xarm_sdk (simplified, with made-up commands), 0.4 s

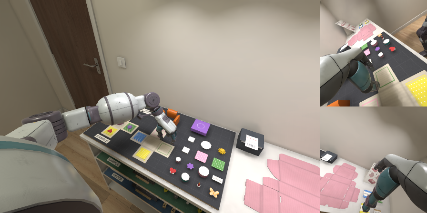R 631 -441 534, 0 0 -100, 100 0 0, 119, tips 21 -14 152, 30 130 154, 6 130 155. L 592 377 66, 0 0 -100, -17 98 1, 25, tips 21 -26 153, 22 -90 155, 9 -54 93. Base. Head 39 37. Camera 141 55 723, 62 51 -60, 63 -77 0
right.set_servo_cartesian([631.2, -441.1, 534.4, -180.0, 0.0, 90.1])
right.set_gripper_position(850)
right.move_thumb(21.3, -13.6, 151.9)
right.move_index(29.9, 129.6, 153.6)
right.move_middle(5.8, 130.3, 154.5)
left.set_servo_cartesian([591.7, 377.5, 66.2, 179.7, -0.2, -169.9])
left.set_gripper_position(181)
left.move_thumb(21.2, -26.3, 153.2)
left.move_index(22.1, -89.8, 154.9)
left.move_middle(8.5, -54.4, 92.6)
base.move(0.0, 0.0, 0.0)
head.move(39.4, 37.1)

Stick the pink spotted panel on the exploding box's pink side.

right.set_servo_cartesian([631.3, -441.4, 534.2, -180.0, -0.1, 90.1])
right.move_thumb(21.2, -13.5, 151.9)
left.set_servo_cartesian([623.7, 275.6, 66.1, 179.9, 0.0, -169.9])
left.move_thumb(21.4, -25.5, 153.2)
left.move_index(21.4, -90.3, 154.1)
left.move_middle(8.4, -54.5, 92.2)
base.move(0.1, -0.2, 0.0)
